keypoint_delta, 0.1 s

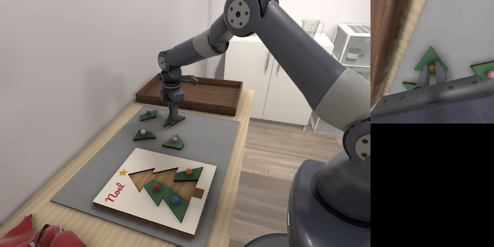R -57 479 767, 0 100 0, 46 0 -89, 17. Base. Camera 511, -1 56 83, 100 2 0

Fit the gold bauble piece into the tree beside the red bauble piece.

R500485500502500495497500503 B500500500
